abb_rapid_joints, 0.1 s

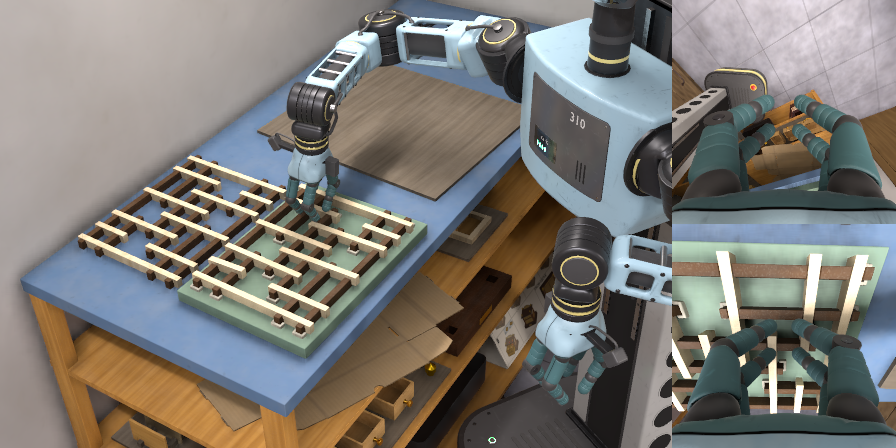R joints 65 68 -66 114 -102 95 12, 437 -302 868, 4 -6 -100, -85 -53 0, 14, tips 18 -15 131, 19 16 131, -19 17 131, -19 -17 131. L joints 72 91 -61 132 -83 97 45, 342 330 945, 1 -1 -100, 100 6 1, 20, tips 19 18 131, 19 -18 131, -19 -18 131, -19 18 131. Torso joints 625. Base. Camera 956 1053 1911, -31 -74 -60, -90 42 -6
T_ROB_R: MoveAbsJ [64.8,67.7,-65.8,114.3,-102.4,95.3,11.9], vmax, fine, tool0;
T_ROB_R: g_MoveTo 13.9;
T_ROB_R: Set_thumb [18.4,-14.5,130.7];
T_ROB_R: Set_index [18.6,15.6,130.8];
T_ROB_R: Set_middle [-18.6,17.1,131.4];
T_ROB_R: Set_ring [-18.6,-17.4,131.2];
T_ROB_L: MoveAbsJ [72.3,90.7,-61.4,131.6,-82.6,97.3,44.7], vmax, fine, tool0;
T_ROB_L: g_MoveTo 19.6;
T_ROB_L: Set_thumb [18.8,18.0,130.8];
T_ROB_L: Set_index [18.6,-17.7,130.7];
T_ROB_L: Set_middle [-18.6,-18.0,130.8];
T_ROB_L: Set_ring [-18.6,17.7,130.5];
Set_torso [625.1];
Set_base [0.0,0.0,0.0];

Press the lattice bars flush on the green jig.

T_ROB_R: MoveAbsJ [66.7,54.7,-66.7,109.3,-103.5,98.5,19.2], vmax, fine, tool0;
T_ROB_R: g_MoveTo 7.2;
T_ROB_R: Set_thumb [18.4,-10.6,130.7];
T_ROB_R: Set_index [18.6,11.7,130.8];
T_ROB_R: Set_middle [-18.6,11.7,130.9];
T_ROB_R: Set_ring [-18.6,-11.9,130.7];
T_ROB_L: MoveAbsJ [72.3,90.8,-61.4,131.7,-82.6,97.2,44.7], vmax, fine, tool0;
T_ROB_L: Set_thumb [18.9,17.2,130.7];
T_ROB_L: Set_index [18.6,-17.6,130.6];
T_ROB_L: Set_middle [-18.6,-17.5,130.8];
T_ROB_L: Set_ring [-18.6,17.5,130.5];
Set_base [0.0,-0.1,0.0];
